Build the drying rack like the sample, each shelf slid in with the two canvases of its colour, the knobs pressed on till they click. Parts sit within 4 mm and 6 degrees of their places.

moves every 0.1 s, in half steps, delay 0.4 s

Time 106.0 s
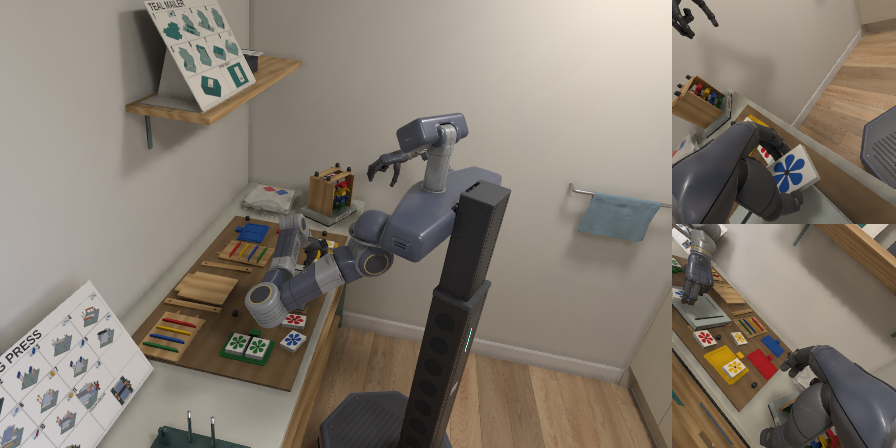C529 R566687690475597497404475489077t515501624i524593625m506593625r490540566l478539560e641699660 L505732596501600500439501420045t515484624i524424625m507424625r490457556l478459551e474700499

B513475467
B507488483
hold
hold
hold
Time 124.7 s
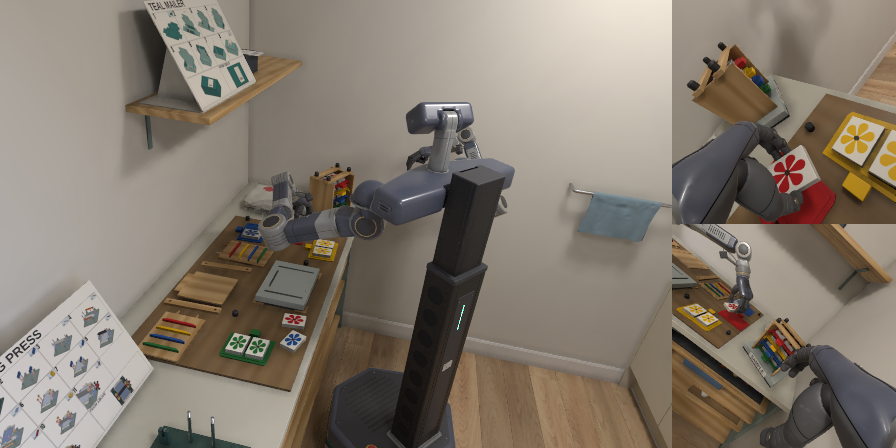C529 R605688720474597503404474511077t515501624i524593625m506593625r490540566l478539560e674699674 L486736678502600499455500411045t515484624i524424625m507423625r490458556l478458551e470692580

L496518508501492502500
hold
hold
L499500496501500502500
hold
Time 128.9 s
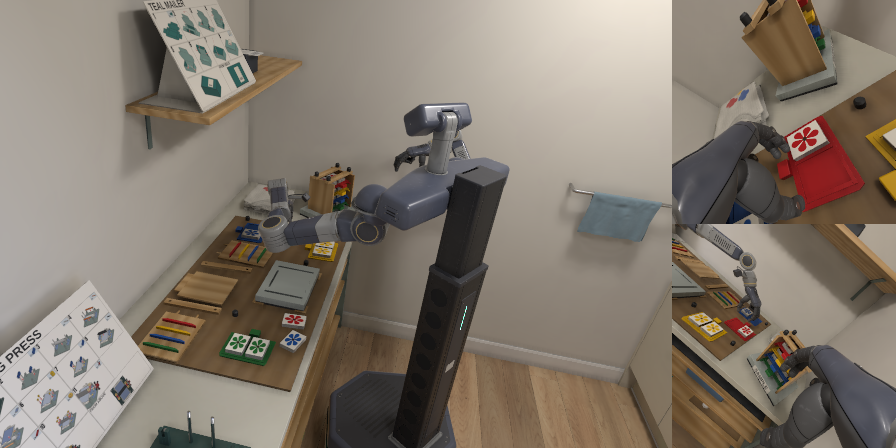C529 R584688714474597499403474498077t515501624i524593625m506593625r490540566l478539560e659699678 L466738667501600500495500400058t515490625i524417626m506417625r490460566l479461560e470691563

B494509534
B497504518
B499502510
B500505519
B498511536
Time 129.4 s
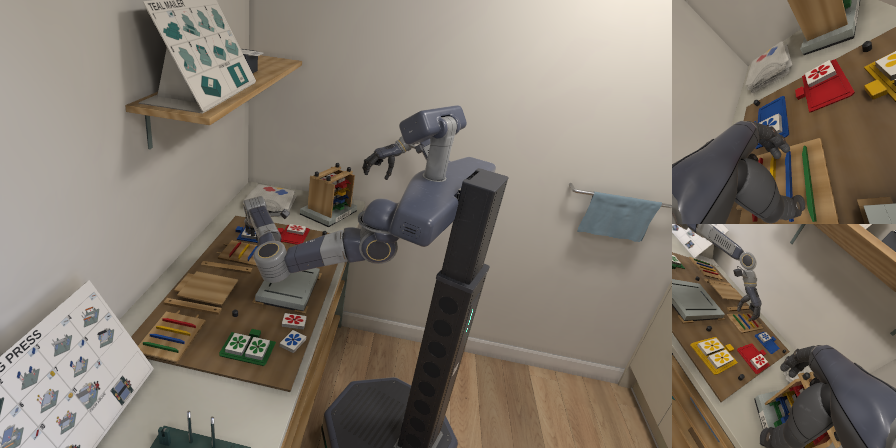C529 R555687700475597494406474478077t515501624i524593625m506593625r490540566l478539560e636699681 L449738630501600501515501401058t515490625i524417626m506417625r490460566l479461560e474691530

B497515551
B496518560
L500498493 B495520565
B495519565
B496517558
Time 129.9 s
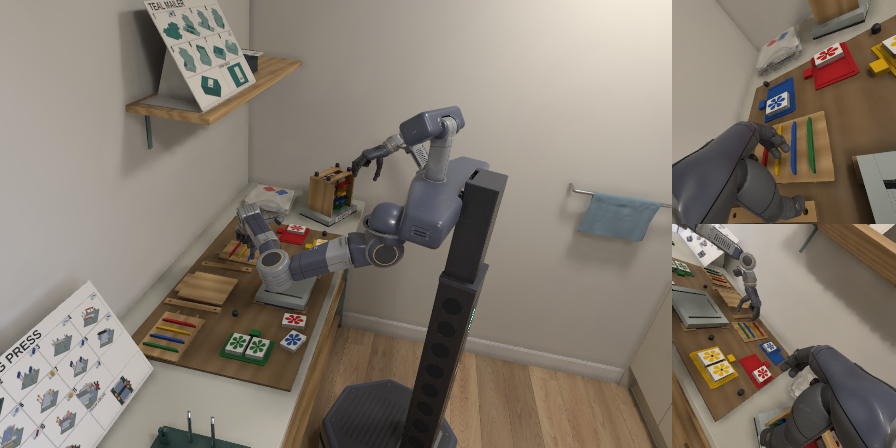C529 R543688696475597491408474471077t515501624i524593625m506593625r490540566l478539560e627699681 L443738617501600500523500403058t515490625i524417626m506417625r490460566l479461560e476691521

B497513547
B498509532
B499504516
hold
hold
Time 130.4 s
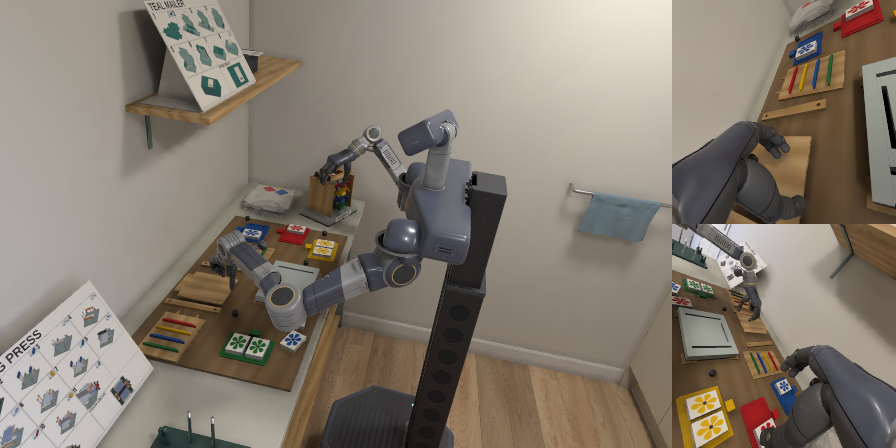C529 R510687668478597486418474449077t515501624i524593625m506593625r490540566l478539560e593699676 L433738567501600501546501411058t515490625i524417626m506417625r490460566l479461560e489691481

hold
hold
hold
hold
hold
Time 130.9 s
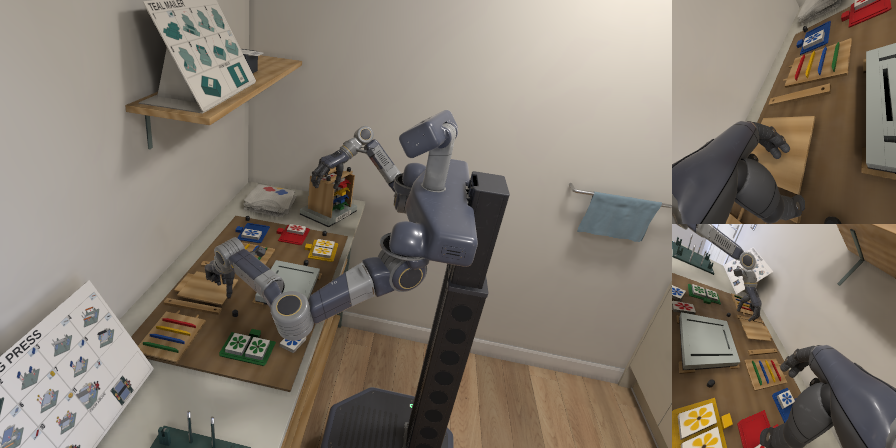C529 R507688666479597485419474447077t515501624i524593625m506593625r490540566l478539560e590699675 L433738563501600501548501412058t515490625i524417626m506417625r490460566l479461560e491691477

hold
R499506478500504500500t500498500i500502500m500503500 L510488480501500502500
R494516455500506497500 L519476459504498502500
R493526429502510496500 L529462434505498504500
R491532413502514496500e504526485 L537454419505498504500
R488536405502516496500e501524487 L541448411507498503500e552494422
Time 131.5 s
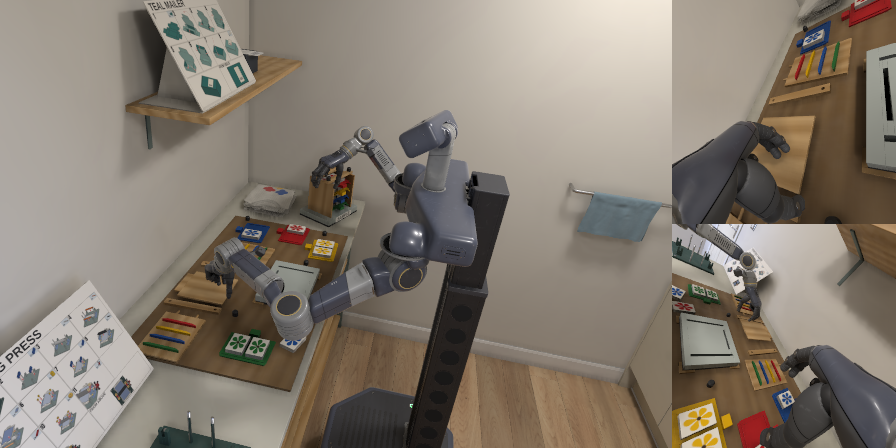C529 R507688665479597485419474447078t515500624i524593625m506593625r490540566l478539560e590700674 L433738562501600501548501412058t515490625i524417626m506417625r490460566l479461560e492691475

R487538403501516494500e490520490 L541446411507498503500e558494426
R487540401501514494500e480518492 L541446411505498504500e562496433
R487540401501514494500e472512496 L541446411505498504500e567498439
R488540402501516494500 L542446408507498503500e569498445
R487540403501516494500 L542446408507498503500e571500451
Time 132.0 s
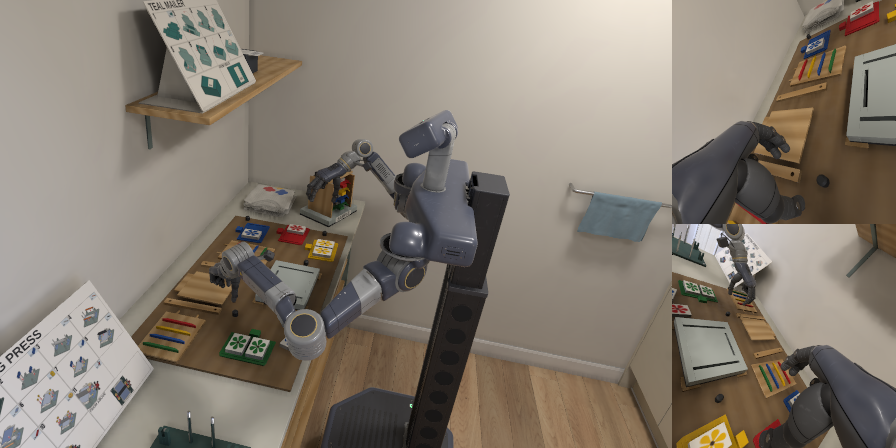C529 R505695647481598489413478455082t515499624i524595625m506595625r490540566l478539560e590705671 L440728545498600506550506414058t515490625i524417626m506417625r490460566l479461560e502691460

R487540403501516494500 L541446411505498504500e571500458
R487540403501516494500 L541446411505498504500e569498465
R487540403501516494500 L541446411507498503500e568498471
R487538403502516496500 L541446411507498503500e564496476
R487538403502516496500 L540446409505498504500e562496480
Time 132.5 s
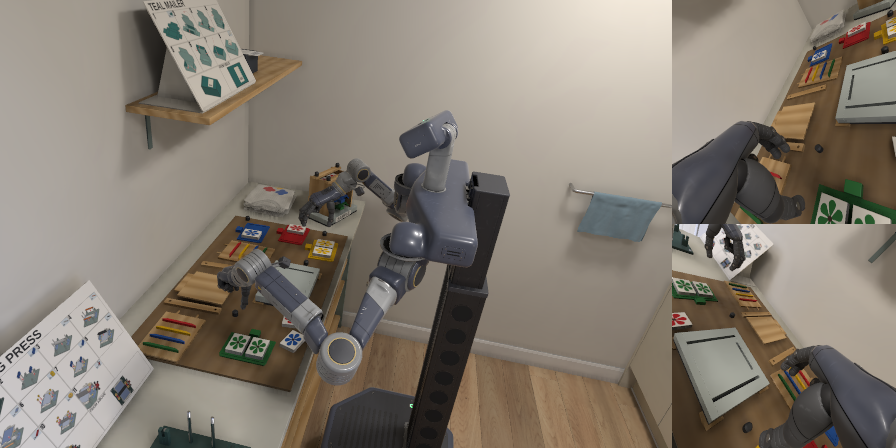C529 R501707620486599493407484468082t515499624i524595625m506595625r490540566l478539560e581708671 L451713521493599512552514415058t515490625i524417626m506417625r490460566l479461560e521691443

R487540403501518494500 L541446411505498504500e555496484
R487540403501518494500 L539450417507498503500e546492489
R486540402501516494500 L534456428507500503500e540492491
R487540403501514494500 L526466447504500502500
R487540403501514494500 L517478465
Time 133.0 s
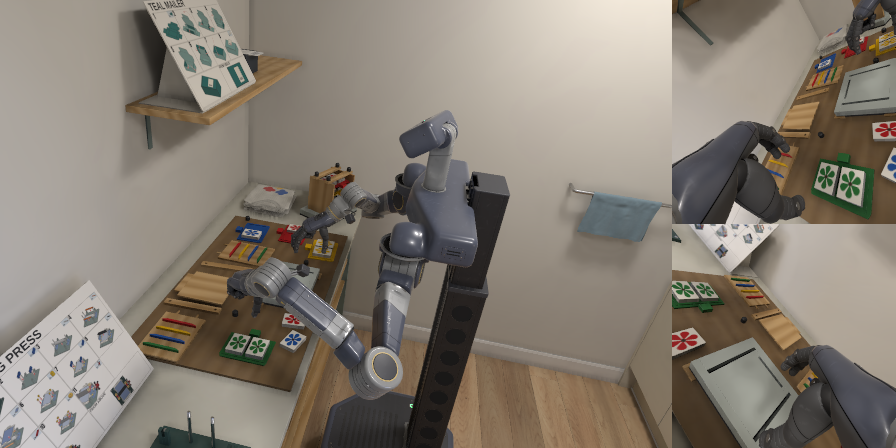C529 R497718594490599496402490482082t515499624i524595625m506595625r490540566l478539560e552707666 L462699496489598517553520418058t515490625i524417626m506417625r490460566l479461560e540691435

R487540403501516494500 L510488483
R489540407502516496500 L505494496500500500500
R490538415502514496500e465500411
R492534427500510497500
R495530452499506498500
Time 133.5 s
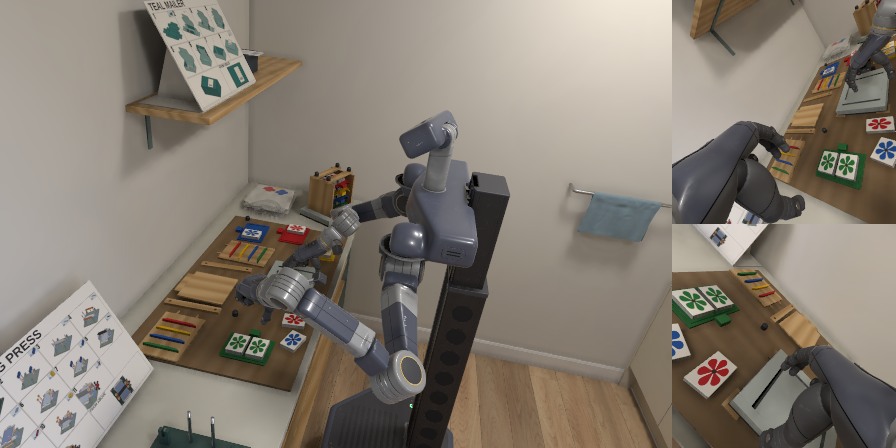C529 R492731564497600499400497499082t515499624i524595625m506595625r490540566l478539560e523710635 L470688479486597521553525419058t515490625i524417626m506417625r490460566l479461560e550689433

R500528476499504498500
R501516492
hold
hold
hold
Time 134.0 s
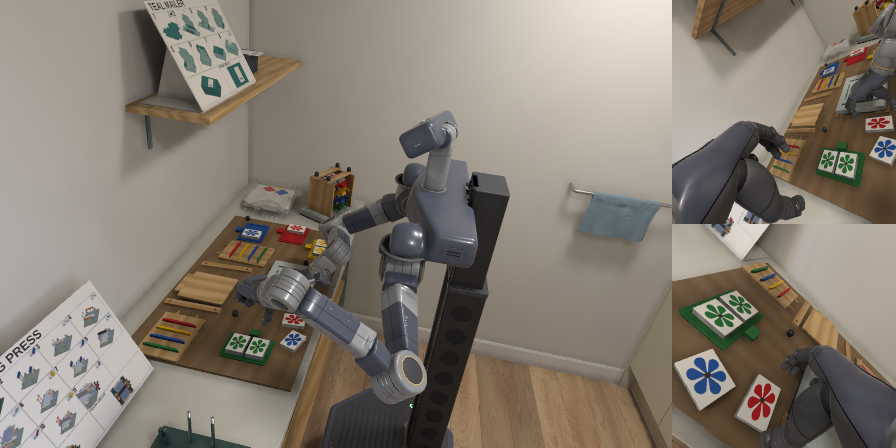C529 R490740546500600501400500509082t515499624i524595625m506595625r490540566l478539560e518711619 L470688478486597521553525419058t515490625i524417626m506417625r490460566l479461560e550689433

hold
hold
R502500503 L502498503
hold
R502498503
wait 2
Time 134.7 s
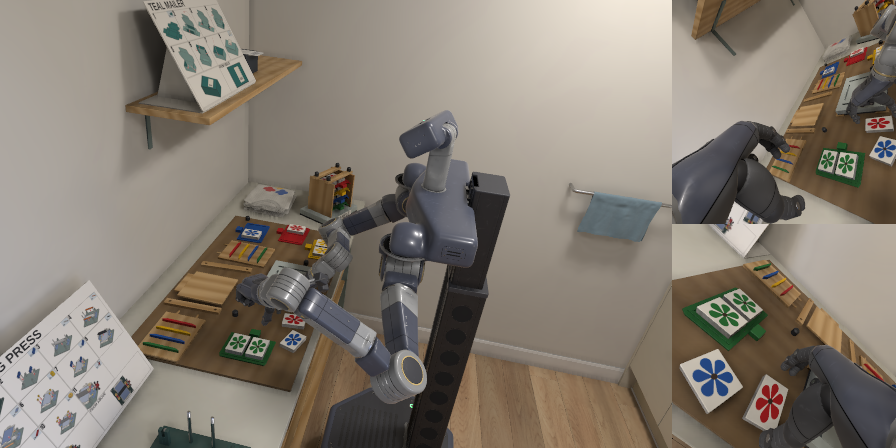C529 R490742545500600500400500510082t515499624i524595625m506595625r490540566l478539560e518712618 L470688478486597521553525419058t515490625i524417626m506417625r490460566l479461560e550689433

R502516503
R502530503
R502532503
R503528500t500504500i500495500m500495500 L502498503
R503520500t500505500i500494500m500494500e504504505
R501512502t500505500i500494500e501500504
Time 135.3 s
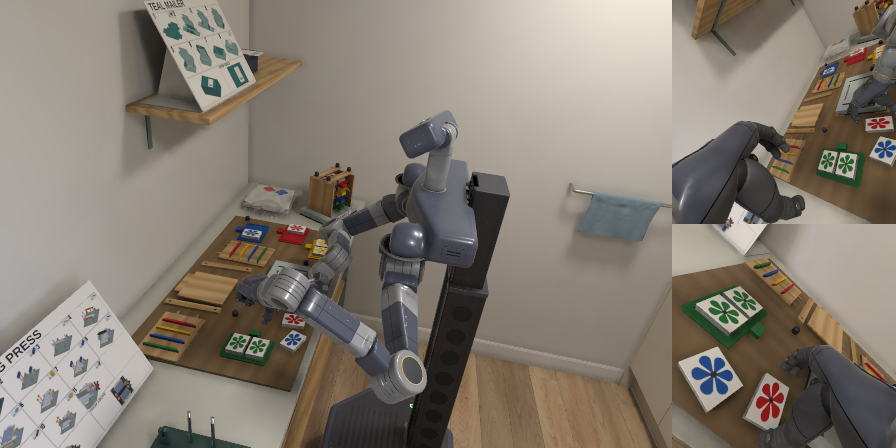C529 R490745545500600500400500510082t515499624i524595625m506595625r490540566l478539560e519712619 L470688479486597521553525419058t515490625i524417626m506417625r490460566l479461560e550689433

Rt500505500i500494500m500495500e500500503
Rt500505500i500494500m500495500
Rt500501500i500499500m500495500
Rt500501500i500499500m500500501
Rt501507500i500497500m500499500r500500499l500500499
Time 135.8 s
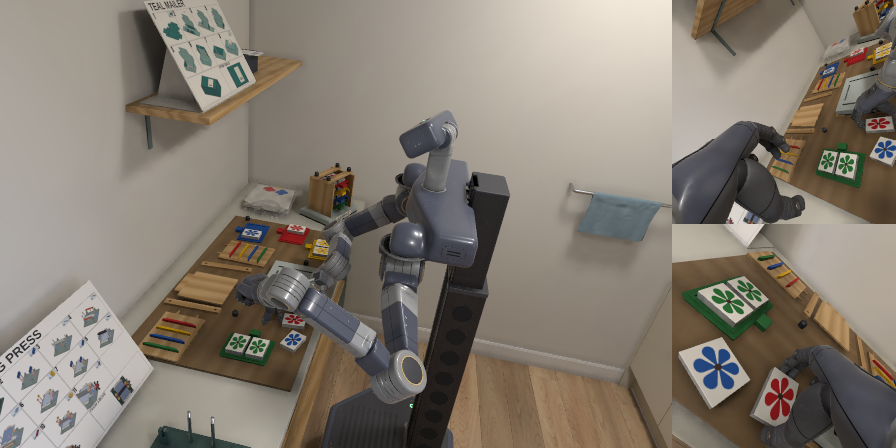C529 R490750545500600500400500510069t515504624i524588625m506589625r490540566l478539560e521715620 L470688479486597521553525419058t515490625i524417626m506417625r490460566l479461560e550689433

Rt501513500i499494500m500496499r500500497l501500497
R503492500t501515500i499493500m500494499
R503482500r500500497l501501497
R503472500t500514500i500491500m500493500r500500497l501500497
R502468503r500500497l500500498
R502478503m500493499r500500497l500500498
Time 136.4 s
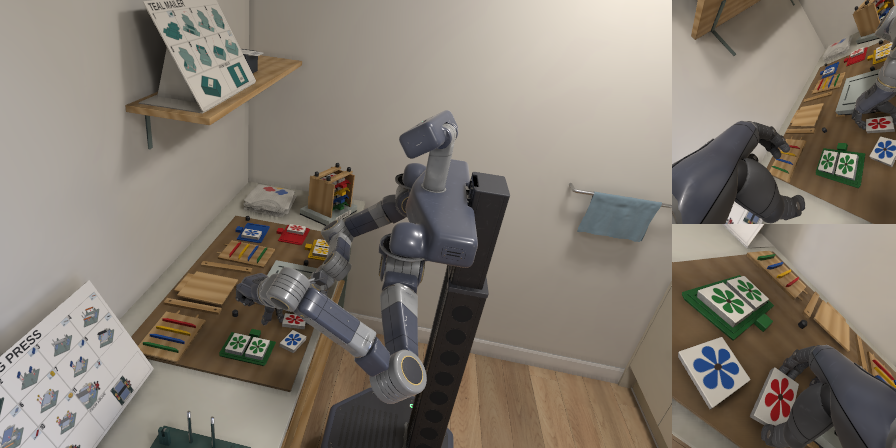C529 R490750545500600500400500510066t515506624i524587625m506587625r490540564l479539558e521715620 L470688479486597521553525419058t515490625i524417626m506417625r490460566l479461560e550689433

hold
Rr500501497l500501498
hold
R501496502
R501480509r499501499l500501498
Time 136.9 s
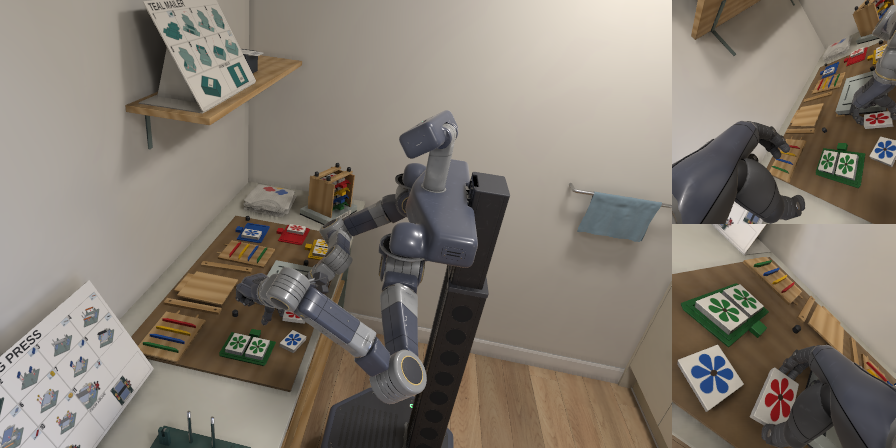C529 R490744545500600500400500510066t515505624i524586625m506586625r490540559l479540554e519713619 L470688479486597521553525419058t515490625i524417626m506417625r490460566l479461560e550689433

R500462524
R497456554498502501500e501486542
R494460581r500502499e511488566
R493470596500502500500e526496580
R494482604500502500500e542502585
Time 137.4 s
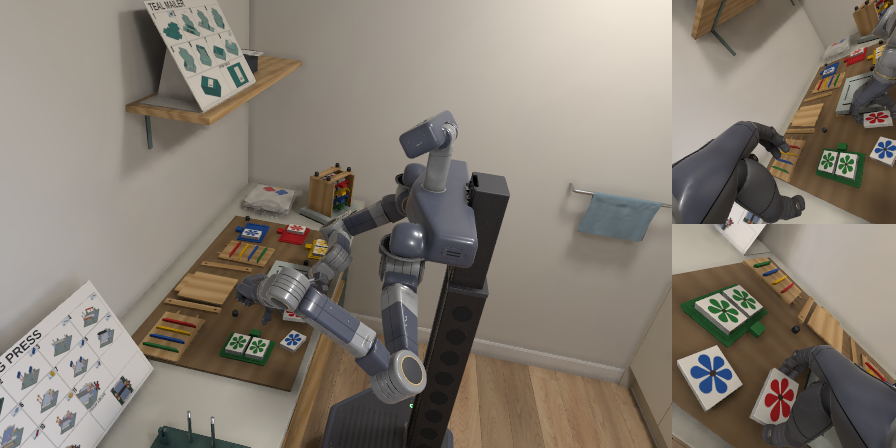C529 R490742547500600500400500510066t515505625i524585625m506586625r490541557l478541552e519712620 L470688479486597521553525419058t515490625i524417626m506417625r490460566l479461560e550689433

R493490606500504500500e553504587
R493494609e564504585
R494498608500502500500e572502579
R493498606500504500500e577500572
R492500607e581498564
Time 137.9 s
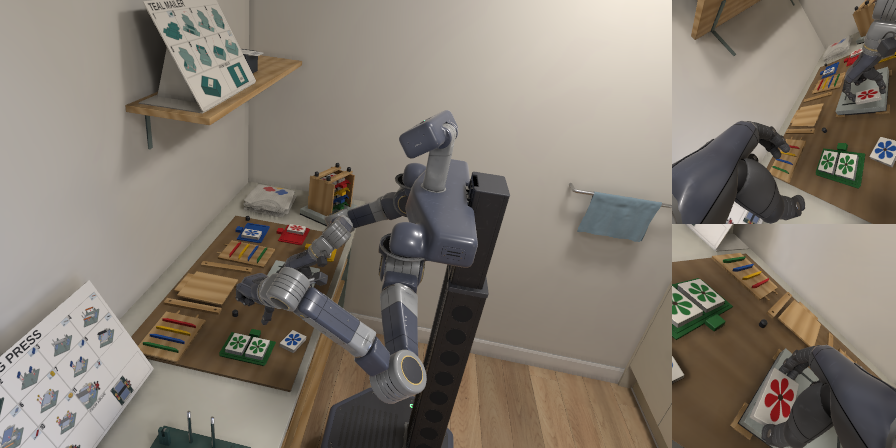C529 R488734567500600499401500511066t515505625i524585625m506586625r490543556l478541551e525711637 L470688479486597521553525419058t515490625i524417626m506417625r490460566l479461560e550689433

R493504609503504500500e586498557
R493506609e586498547
R492506607500504500500e584496538
R492506607e580494531
R492506607500504500500e572494524
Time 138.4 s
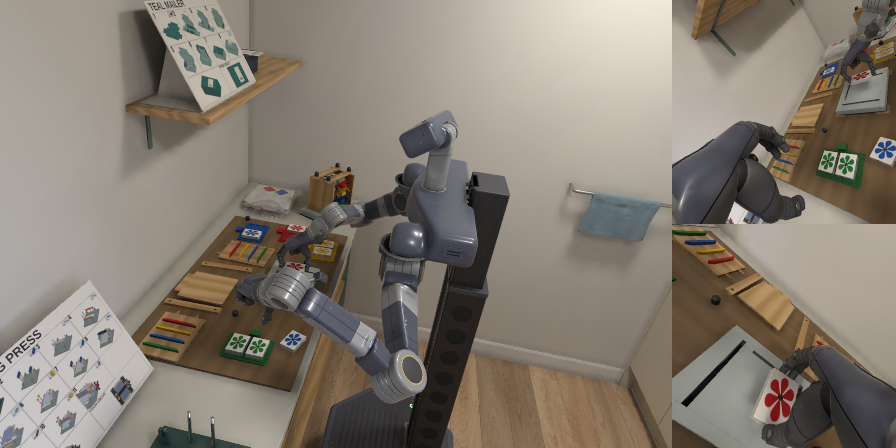C529 R485734599500600499401500515066t515505625i524585625m506586625r490543556l478541551e550711661 L470688479486597521553525419058t515490625i524417626m506417625r490460566l479461560e550689433

R492508607e565492517
R493510606501504502500t502515500e557490513
R493510606e550490511 L503500500
R493512606500504500500e539490509
R492512607e530490508
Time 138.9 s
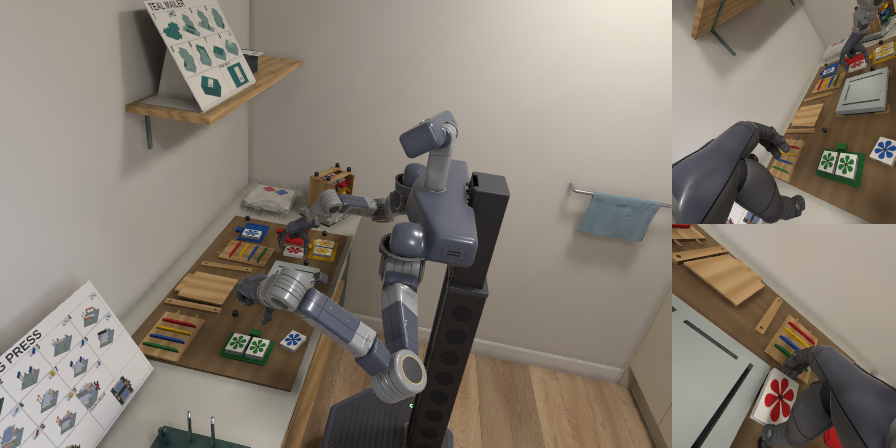C529 R482736628500600500402500518066t515505625i524585625m506586625r490543556l478541551e570710669 L470688479486597521553525419058t515490625i524417626m506417625r490460566l479461560e550689433

R492514605e522490506
R494514594500504503500e514490505
R496514580
R498518558
R499518536
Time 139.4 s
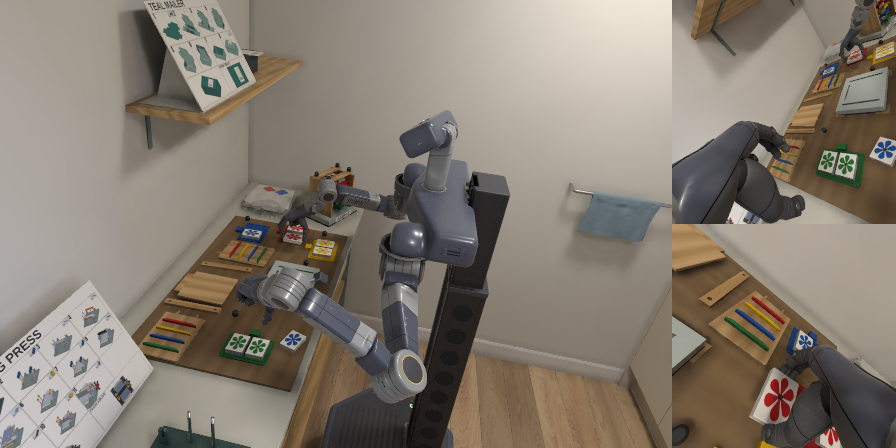C529 R480739655500600500402500520065t515505625i524586625m506586625r490543556l478541551e579707671 L470688479486597521553525419058t515490625i524417626m506417625r490460566l479461560e550689433

R499512516
hold
Rt500515499
hold
hold
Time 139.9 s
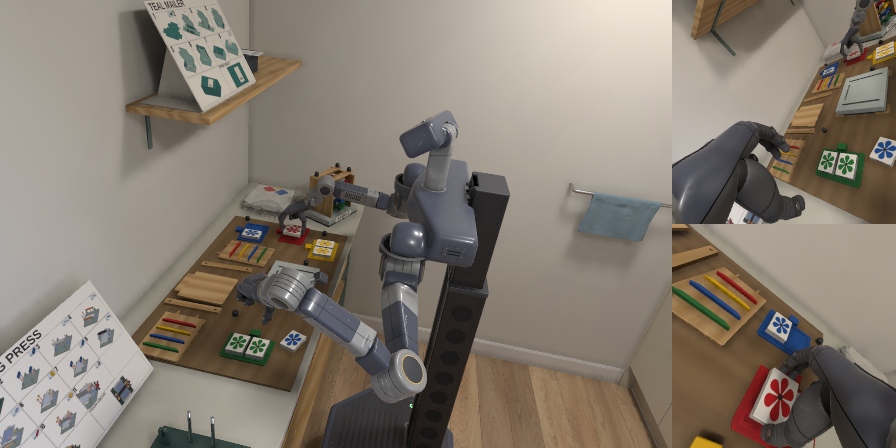C529 R478744674499600499402499522065t516505625i524586625m506586625r490543556l478541551e582707671 L470688479486597521553525419058t515490625i524417626m506417625r490460566l479461560e550689433

hold
hold
R502498496
hold
R502500499
hold
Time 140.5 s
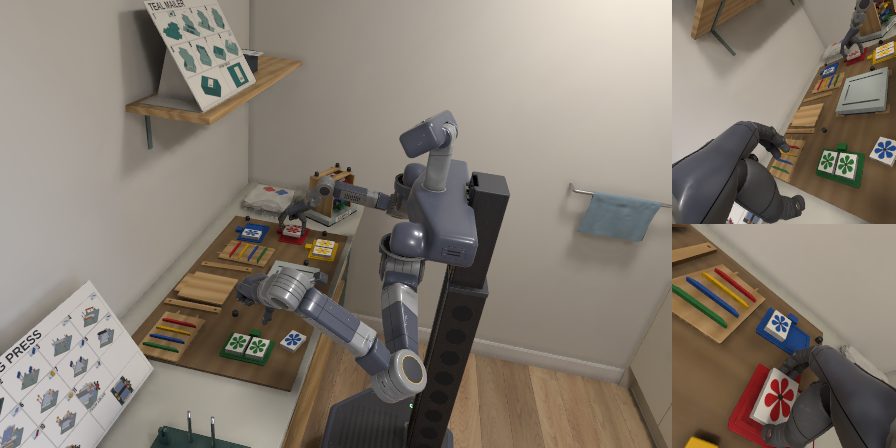C529 R478744674499600499402499522065t515505624i524586625m506586625r490543556l478541551e582707671 L470688479486597521553525419058t515490625i524417626m506417625r490460566l479461560e550689433

hold
R500510500499500498500
R500520500
R500522500
R501516502
R503510500
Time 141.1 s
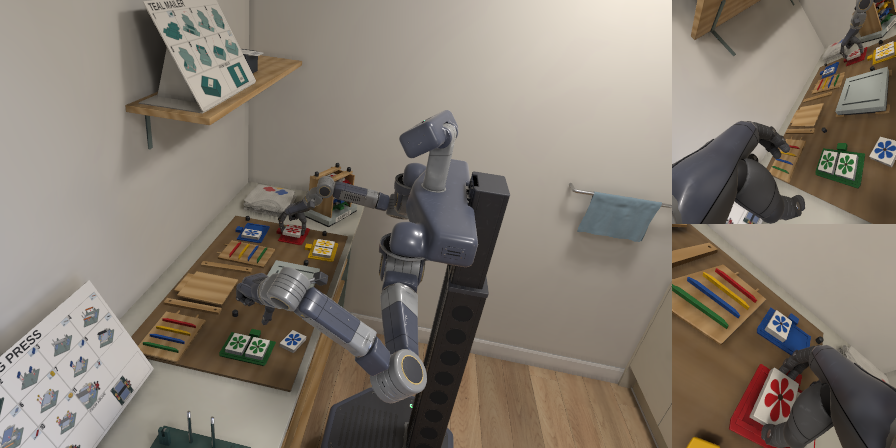C529 R478744674499600499402499522065t515505624i524586625m506586625r490543556l478541551e582707671 L470688479486597521553525419058t515490625i524417626m506417625r490460566l479461560e550689433

R503504500t500511500i499494500m500495500
Rt500504500i500498500m500498500
Rt500499500i500501500m500501500
Rt500498500i500502500m500502500
Rt500497500i500503500m500504500
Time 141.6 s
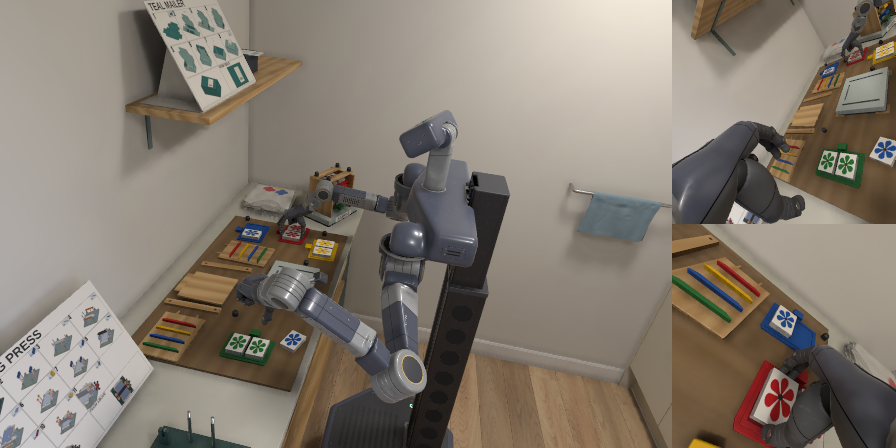C529 R478749674499600499402500522065t515505624i524586625m506586625r490543556l478541551e581709670 L470688479486597521553525419058t515490625i524417626m506417625r490460566l479461560e550689433

Rt500496500i500504500m500505500
Rt500497500i500505500m500506500r500498504l500500503
Rt500499500r500499503l500499503
Rm500501500r500498506l501498506
Rt500501500r500499504l500499504
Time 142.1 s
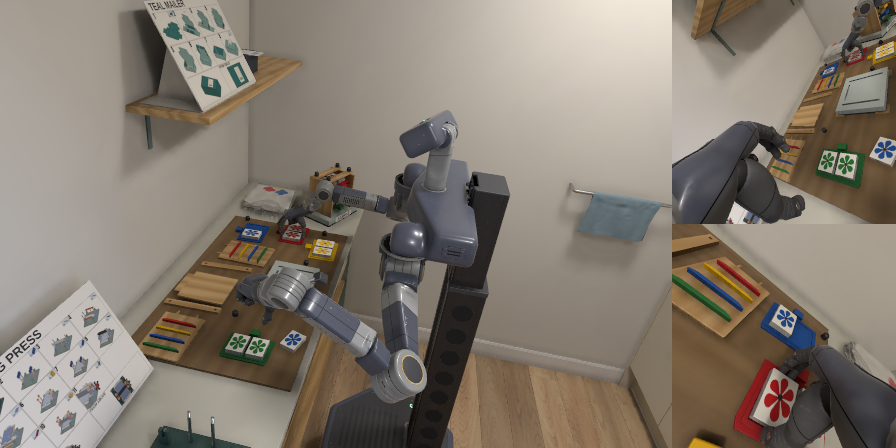C529 R478749674499600499402500522072t515502624i524588625m506588625r490543556l478541551e581709670 L470688479486597521553525419058t515490625i524417626m506417625r490460566l479461560e550689433

Rr500500504l500500503
Rr500500502l500500502
Rr500500502
R502496499r500500502
R502478496r500500502l501500501
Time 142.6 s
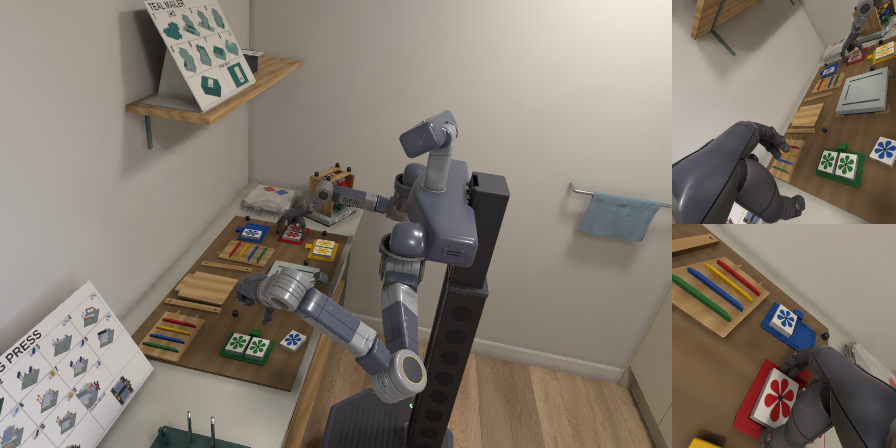C529 R478749674500600499402500522078t515500624i524593625m506593625r490541562l478540557e581709670 L470688479486597521553525419058t515490625i524417626m506417625r490460566l479461560e550689433

R502458486t500498500i500503500m500503500r500499501
R505452456r500499501e494482512
R509456424m500502500e491488509
R509466404e484498502
R511474396
R511480393
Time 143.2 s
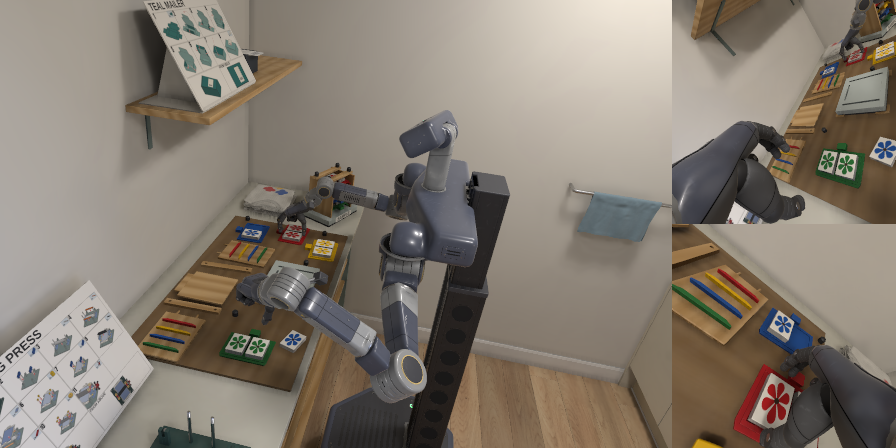C529 R478743672499600499402500522080t515500624i524594625m507594625r490540566l479539559e581707671 L470688479486597521553525419058t515490625i524417626m506417625r490460566l479461560e550689433

R510484394
R510486394e448502493
R511490393e440500492
R511492393499498498500e432504485
R511492393499496498500e428506478
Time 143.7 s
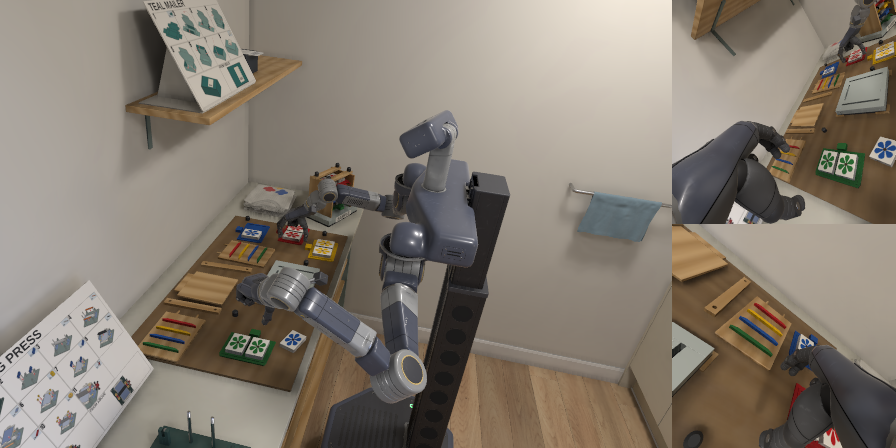C529 R481735642499600499402499522082t515499624i524595625m507595625r490540566l479540559e574708670 L470688479486597521553525419058t515490625i524417626m506417625r490460566l479461560e550689433

R510492394500486500500e429502477
R510496394500474500500e434498477
R511498393500464500500e440496475
R511498393500458500500e441494473
R511500393500456500500e442494471
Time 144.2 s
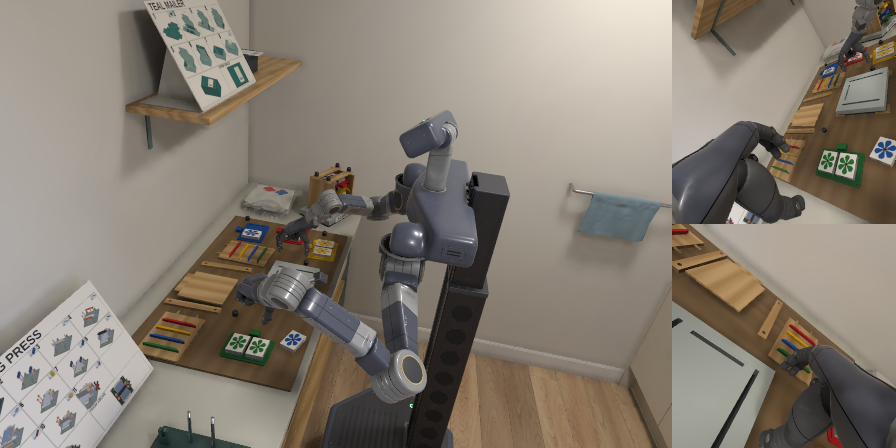C529 R483733615500600499402500519082t515499624i524595625m507595625r490540566l479540559e560709667 L470688479486597521553525419058t515490625i524417626m506417625r490460566l479461560e550689433

R510502394498456501500e443494465
R510502394498456501500e442492461
R512502395500456500500e441492456
R512504395500456500500e442490451
R510506394498458501500e447490447
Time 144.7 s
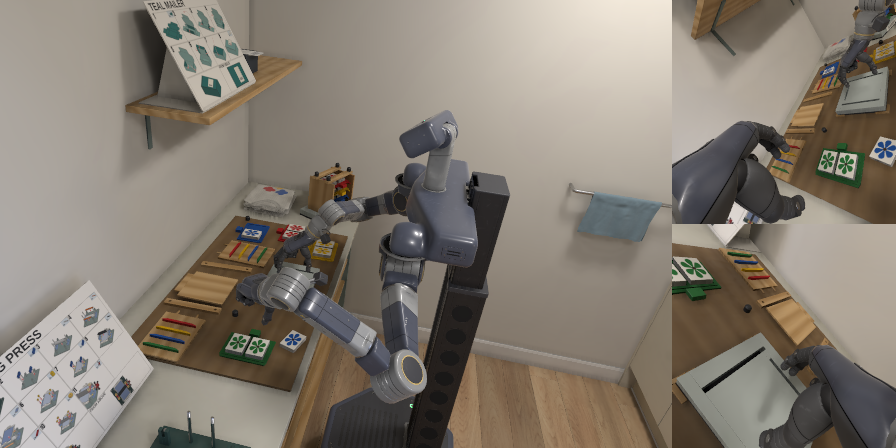C529 R485733586500600500401500483082t515499624i524595625m507595625r490540566l479540559e543708660 L470688479486597521553525419058t515490625i524417626m506417625r490460566l479461560e550689433

R510508394498458501500e449490443
R511508396498456501500e452488441
R511510396498456501500e456488436
R510512399498458501500e461488432
R509514407498462501500e469490436
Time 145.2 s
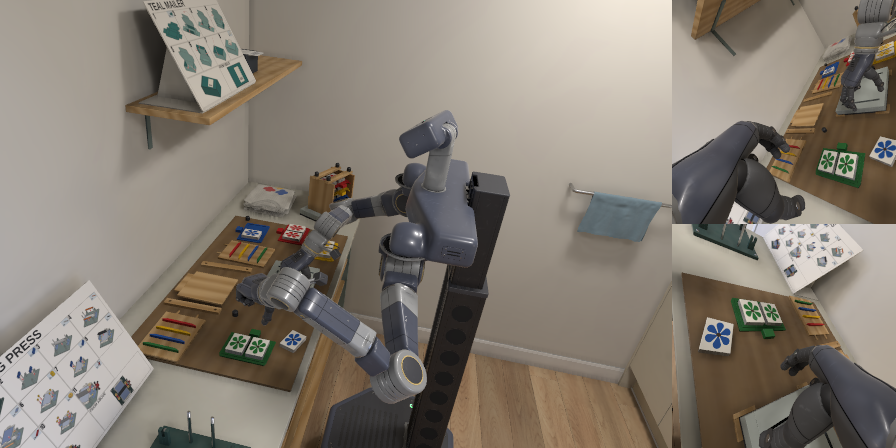C529 R488734556500600500416500445082t515499624i524595625m507595625r490540566l479540559e526705647 L470688479486597521553525419058t515490625i524417626m506417625r490460566l479461560e550689433

R508516420497468500500e477492440
R506520446498478501500
R503524470498486501500
R503516490
hold
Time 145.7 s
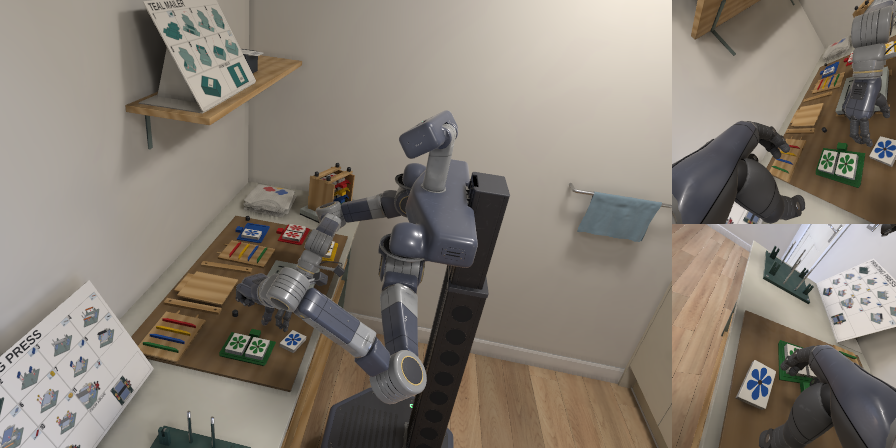C529 R490738529500600500444500417082t515499624i524595625m507595625r490540566l479540559e514701629 L470688479486597521553525419058t515490625i524417626m506417625r490460566l479461560e550689433

hold
hold
hold
hold
hold
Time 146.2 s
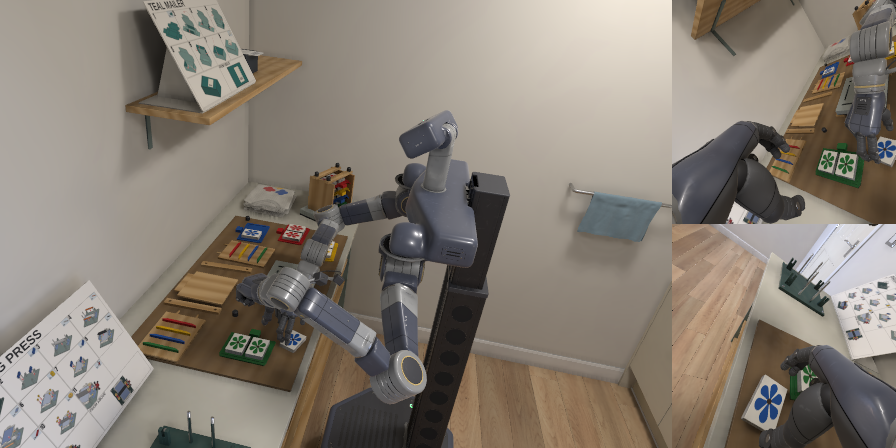C529 R491742523500600500451500413082t515499624i524595625m507595625r490540566l479540559e513702623 L470688479486597521553525419058t515490625i524417626m506417625r490460566l479461560e550689433

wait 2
R502516503
R502532503
R501534502
R501528502t500505500i500496500m500496500
R501520502t500506500i500495500m500495500
R501512502t500506500i500495500m500495500
Rt500506500i500495500m500495500
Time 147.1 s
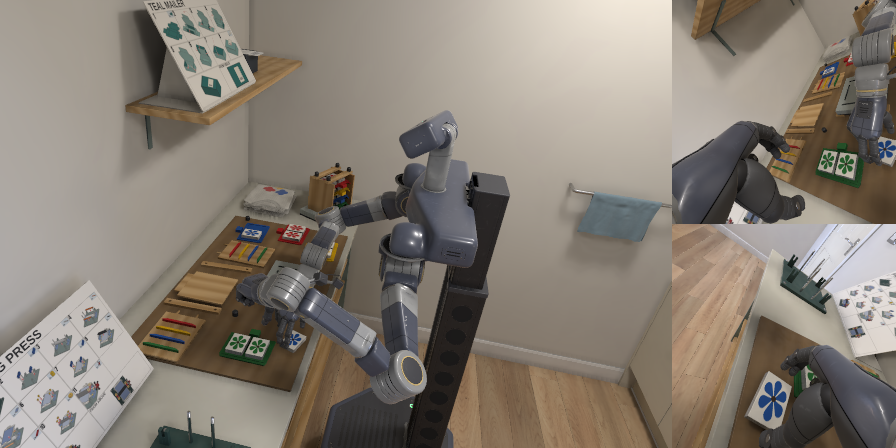C529 R491746523500600500451500413082t515499624i524595625m507595625r490540566l479540559e514704623 L470688479486597521553525419058t515490625i524417626m506417625r490460566l479461560e550689433

R504500502t500506500i500495500m500495500
Rt500501500i500495500m500495500
Rt500504500i500499500m500499500
Rt501510500i499497500m500497500r500501498l500500499
Rt501516500i499495500m500496499r500500497l500500497
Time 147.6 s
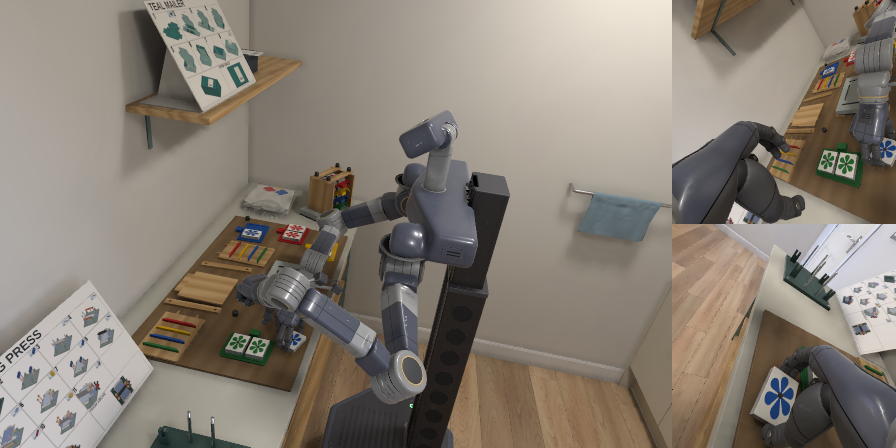C529 R490750523500600500451500413068t515506624i524589625m506589625r490540566l479540559e515706623 L470688479486597521553525419058t515490625i524417626m506417625r490460566l479461560e550689433

R503490500m500494499r500500497
R503480500i500492500m500492499r500500497l501500498
R501472502r500500497l501501498
R501470502t500514499r500500497l501501498
R501478502r500500497l500500498
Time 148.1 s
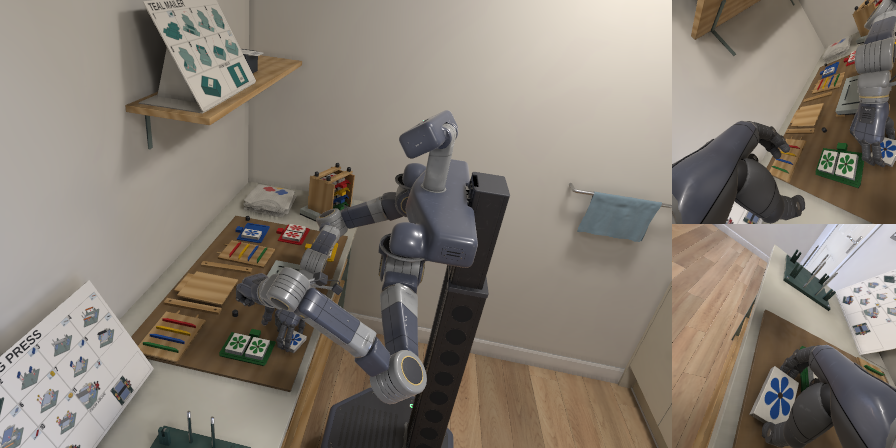C529 R491750523500600500451500413066t515508624i524588625m507588625r490540564l479540557e516706623 L470688479486597521553525419058t515490625i524417626m506417625r490460566l479461560e550689433

Rr500500497l500500498
R503498500
Rr500501498l500501498
R501498504e496492501
R497488520500504500500
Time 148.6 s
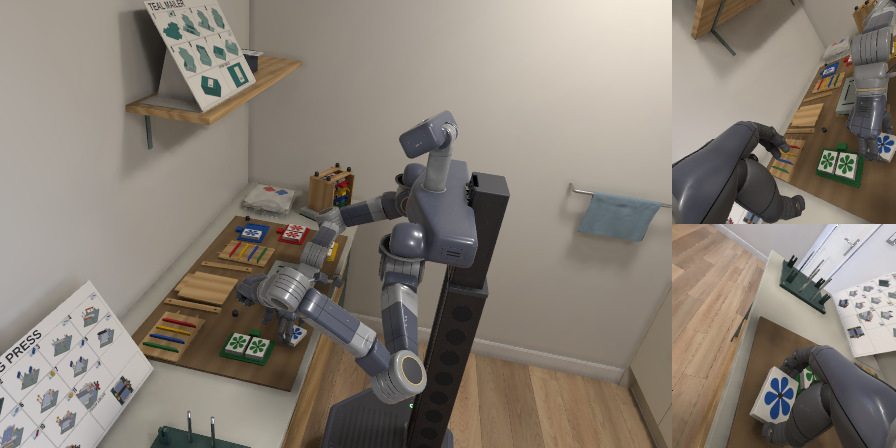C529 R491744523500600500451500413066t515507624i524588625m507588625r490540560l479540554e514704623 L470688479486597521553525419058t515490625i524417626m506417625r490460566l479461560e550689433

R491476541500508500500r499501499l500501499
R482472567500514500500
R475474588500518500500
R471476600500520500500r500502499e529494570
R471478603500522500500e533490573
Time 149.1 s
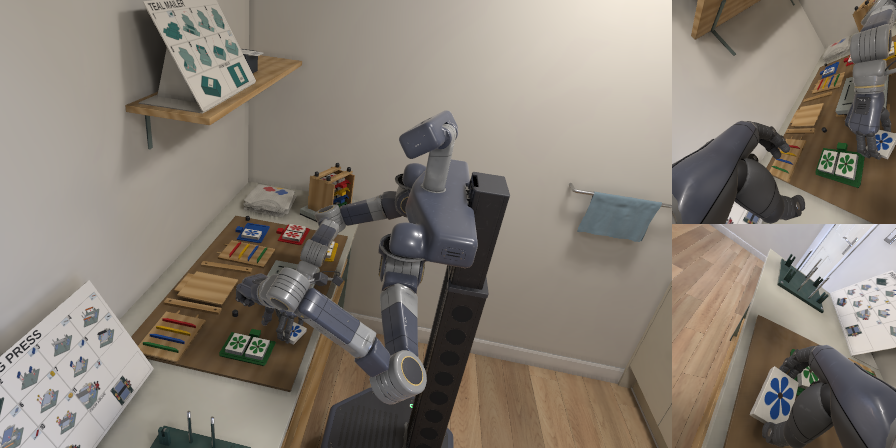C529 R490743525500600500450500414066t515507624i524588625m507588625r491541557l479541552e514703625 L470688479486597521553525419058t515490625i524417626m506417625r490460566l479461560e550689433

R469480604500522500500
R471484603502522499500
R471486603502522499500
R470488606500522500500
R470492606500522500500e548496549
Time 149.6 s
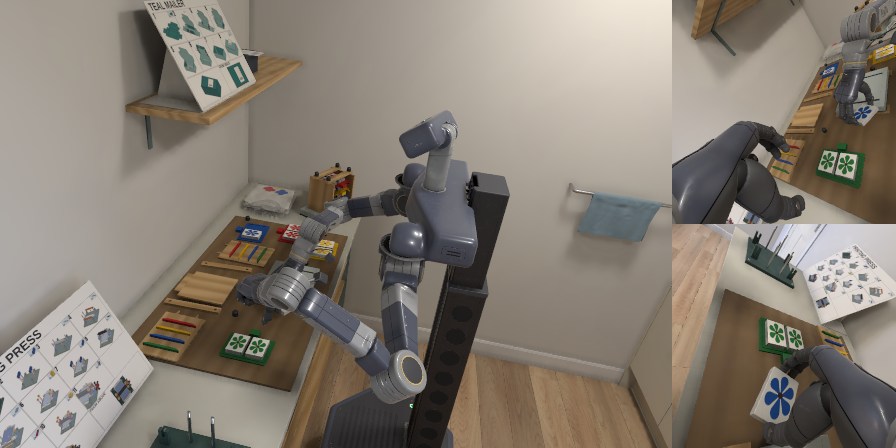C529 R482736550500600499435499424066t515507624i524588625m507588625r490543556l478542551e521702642 L470688479486597521553525419058t515490625i524417626m506417625r490460566l479461560e550689433

R470494606500522500500e545492544
R469494607502522499500e543494538
R468494605500522500500e540494531
R469496604500522500500
R470498606500522500500
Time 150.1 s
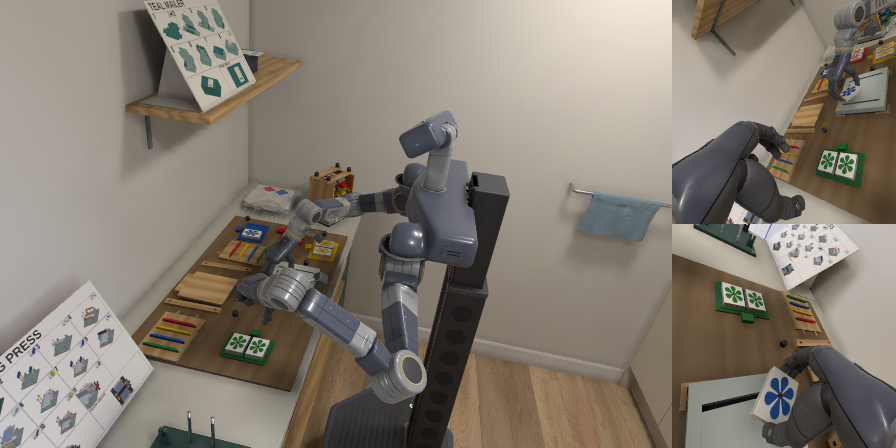C529 R473733579500600499420500440066t515507624i524588625m507588625r490543556l478542551e534702658 L470688479486597521553525419058t515490625i524417626m506417625r490460566l479461560e550689433

R470500606501522502500
R470500606501522502500e529492519
R469502604500522500500e519488516
R468502605500524500500e514490512
R469504604500524500500
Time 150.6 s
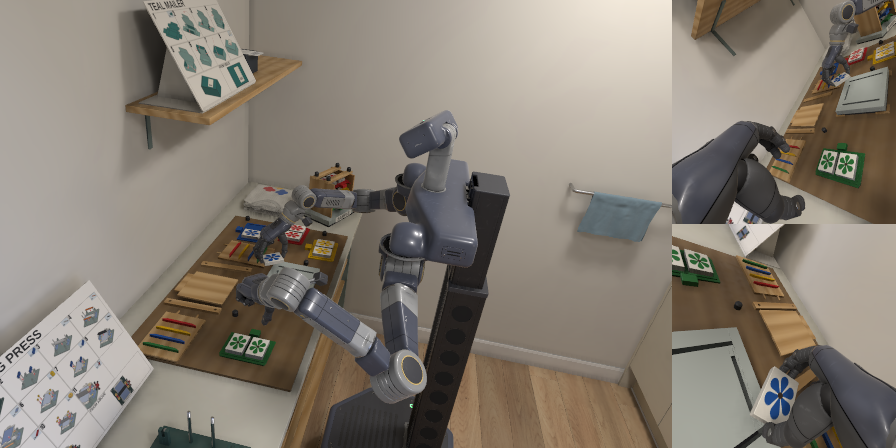C529 R464733607500600499409500458066t515507624i524588625m507588625r490543556l478542551e546701666 L470688479486597521553525419058t515490625i524417626m506417625r490460566l479461560e550689433

R469504604501522502500
R470504606501522502500t502514499
R470506606500522500500e495486504
R471508603500522500500e491482504
R470510601501522502500
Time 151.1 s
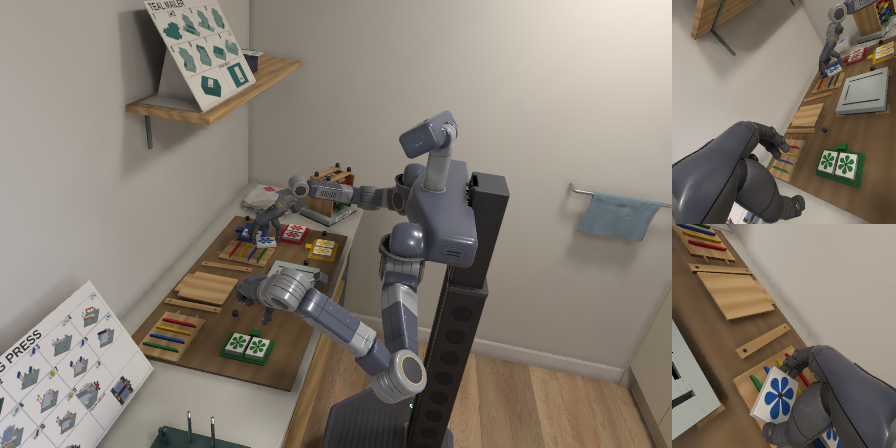C529 R455734636500600499402500478066t515507624i524588625m507588625r490543556l478542551e551700670 L470688479486597521553525419058t515490625i524417626m506417625r490460566l479461560e550689433

R469512604503522500500
R470514601500522500500
R473518592500520500500
R477520581501518502500
R484522556501512502500
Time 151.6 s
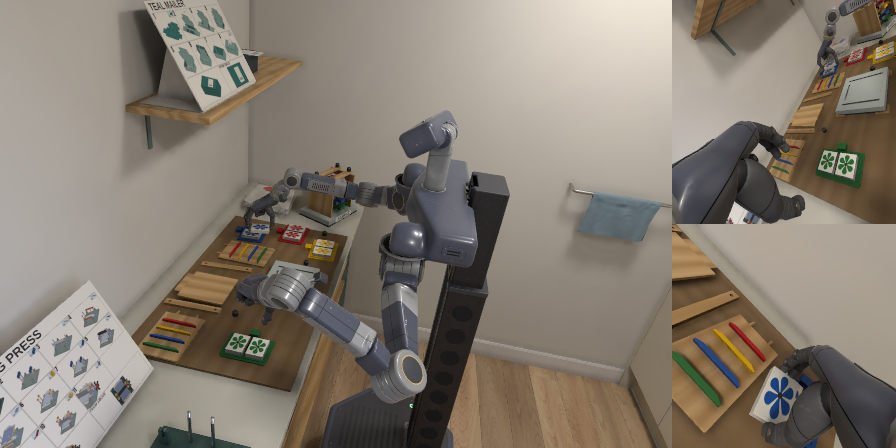C529 R446736665500600499400500499066t516507624i524588625m507588625r490543556l478542551e550697671 L470688479486597521553525419058t515490625i524417626m506417625r490460566l479461560e550689433

R494524532501508502500
R497514512t500514499
hold
hold
hold
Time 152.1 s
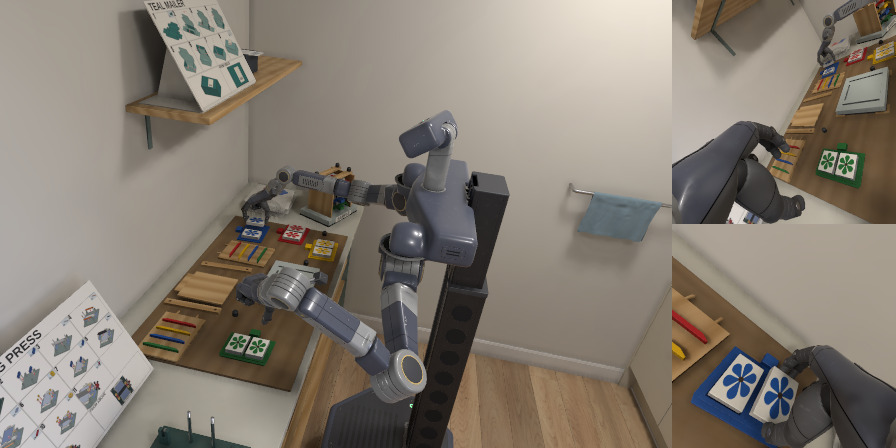C529 R440742686500600498401500514066t516507624i524588625m507588625r490543556l478542551e542694668 L470688479486597521553525419058t515490625i524417626m506417625r490460566l479461560e550689433

hold
hold
hold
R503500498e497494502
hold
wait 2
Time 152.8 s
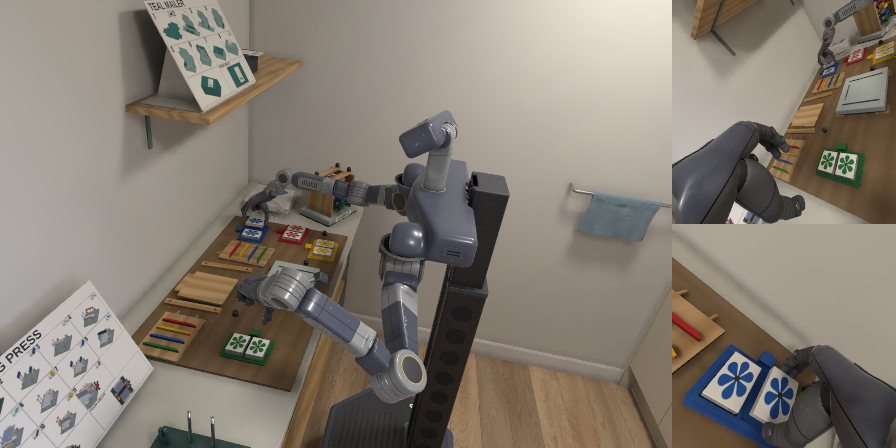C529 R439743687500600499401500515066t516507624i524588625m507588625r490543556l478542551e542695667 L470688479486597521553525419058t515490625i524417626m506417625r490460566l479461560e550689433

R503510500
R500522500502498499500
R500524500t499514499
R502516499500500500500
R503508500
